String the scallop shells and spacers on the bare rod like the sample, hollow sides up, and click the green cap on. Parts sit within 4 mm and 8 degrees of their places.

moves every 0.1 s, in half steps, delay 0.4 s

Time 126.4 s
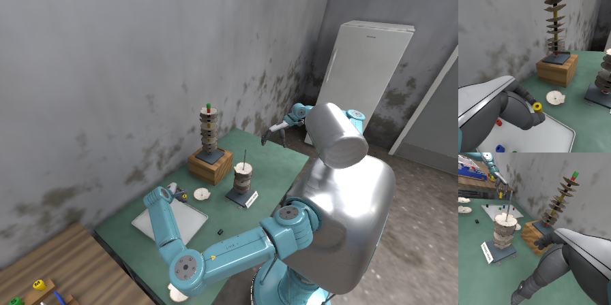C538 R565663485496595470401500514096t515487623i524606624m507606625e663626492 L454683403545587521543500410004t515467624i516440625m507455563e478643309

L578446557499524499500
L580444558499524499500e487482567
L580444558501524499500e489480570
L578444557501524499500e492478575
L577444558500524500500
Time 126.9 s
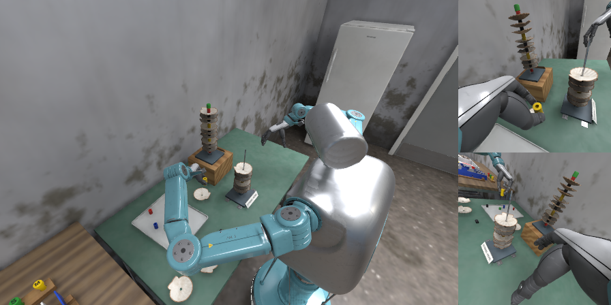C538 R565663485496595470401500514096t515487623i524606624m507606625e663627492 L478667419549587510520500402004t515467624i516440625m507455563e475642320

L577442558500522500500
L577442558501520499500
L575442557501518499500
L571446556500514500500
L564458549e518466563
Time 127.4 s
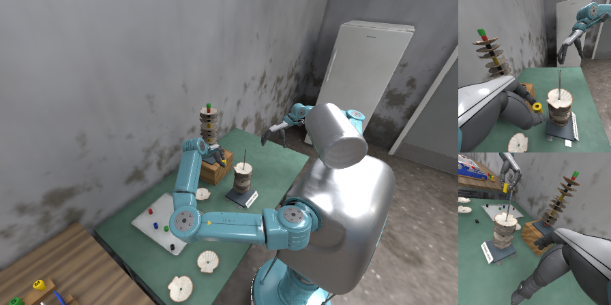C538 R565663485496595470401500514096t515487623i524606624m507606625e663627492 L499653433550587499498500400004t515467624i516440625m507455563e473636340

L552472541e516472545
L538488527503500500500
L522500518
L509504508
hold
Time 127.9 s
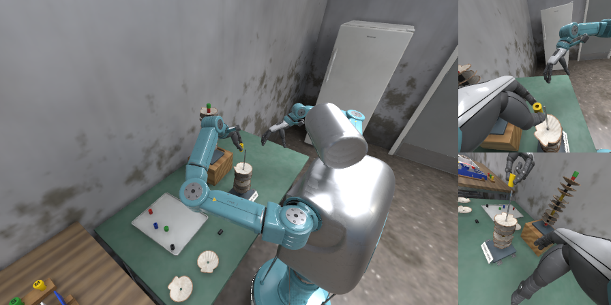C538 R565663485496595470401500514096t515487623i524606624m507606625e663627492 L516640446549587493487499401004t515467624i516440625m507455563e477628361

hold
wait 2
L501506499
L501510499503502500500
L500514497
L499516499503500500500
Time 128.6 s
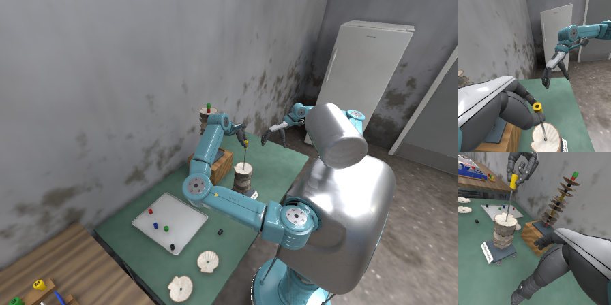C538 R565663485496595470401500514096t515487623i524606624m507606625e663627492 L522639450550587494487500401004t515467624i516440625m507455563e478627365

L500518500
L500520500
L500528500
L500542500
L500564500
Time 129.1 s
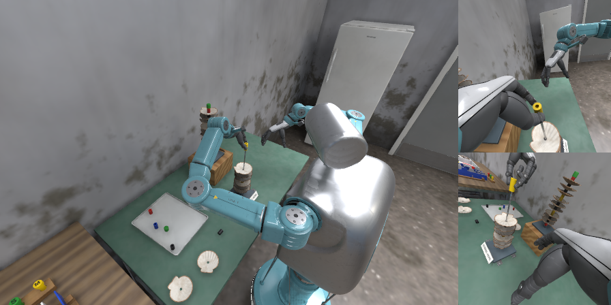C538 R565663485496595470401500514096t515487623i524606624m507606625e663627492 L522642450550587495486502401004t515467624i516440625m507455563e478629364

L500582500
L500586500e500542486
L500580500e501536487
L500568500
L501554499t501491498i501509497
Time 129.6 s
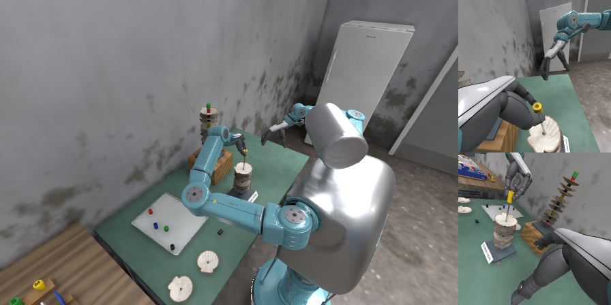C538 R565663485496595470401500514096t515487623i524606624m507606625e663627492 L522654450550587495486502401004t515467624i516440625m507455563e477635362

L500536500t500497499i500503499
L500520500t500501500i500499500
L500510500t500501500i500499500
Lt500502500i500498500
Lt500502500i500498500
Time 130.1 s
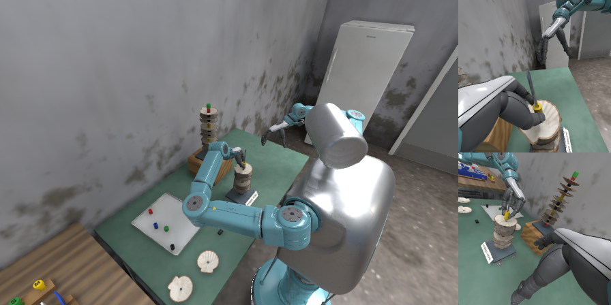C538 R565663485496595470401500514096t515487623i524606624m507606625e663627492 L522672450550587495486502401004t515467624i516440625m507455563e478645360

Lt500506500i500494500m500500502
Lt500505500
Lm500501507
L500498500m500500506
L494490500t500507500i499493500m500500506
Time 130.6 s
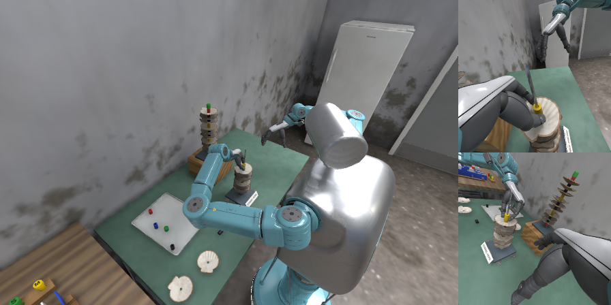C538 R565663485496595470401500514096t515487623i524606624m507606625e663627492 L522674450550587495486502401009t515470624i516437625m507455563e478646359

L486480500t500512500i499488500m500500502
L472468501500498500500t500517500i500484500m500500502
L460462501499494501500t500518500i500483500m500501503
L450470497497488503500t500518500i500482500
L446484496497480506500t500515501i500482500
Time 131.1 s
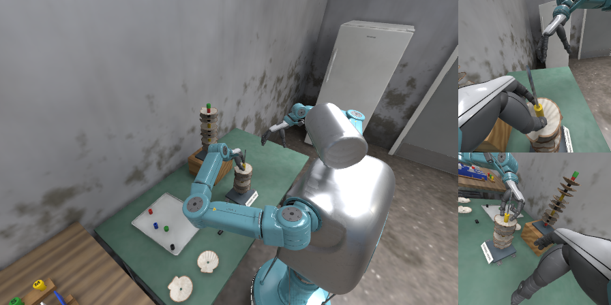C538 R565663485496595470401500514096t515487623i524606624m507606625e663627492 L521672450550587495486502401020t515477624i515429625m507455570e478646359

L445500495495472509500t500516499i500485498
L449514493493466510500t500511498
L453526492493464510500m500500501
L457532493496464510500e493490472
L460534493495464511500
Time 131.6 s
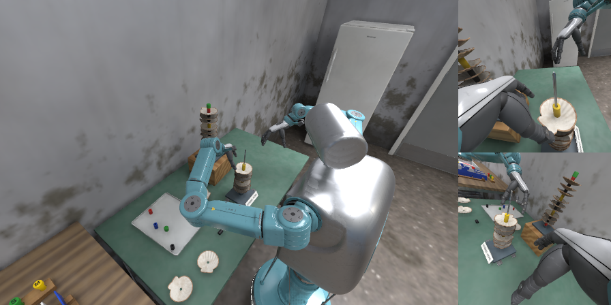C538 R565663485496595470401500514096t515487623i524606624m507606625e663627492 L509666450547588499497500400060t515504625i515401625m507456574e476641357

L463536493493464510500
L466542493493464510500
L466544493493464510500
L469544492493464510500
L470544494493464510500
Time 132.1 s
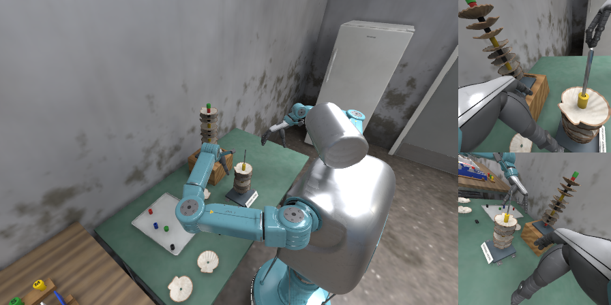C538 R565663485495595470401500514096t515487623i524606624m507606625e663626492 L497673448538592508530496405072t515512623i515395624m507457574e474638350

L470544494493464510500
L470544494495464511500
L472544495495464511500
L473546494493464510500e505512518
L473546494493464510500
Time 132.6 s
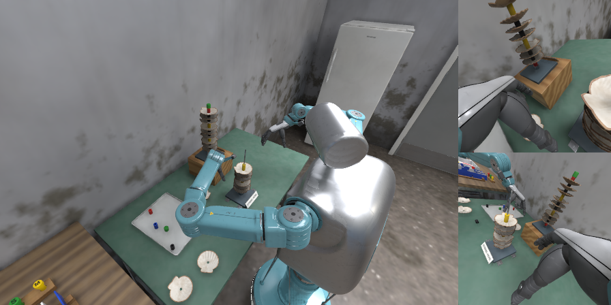C538 R565663485496595470401500514096t515487623i524606624m507606625e663626492 L488685447526596513559495420072t515512623i515395624m507456574e474641349

L472546495495466511500
L472548495493468510500
L470552494495470509500
L472552495496478507500
L473550494497488503500
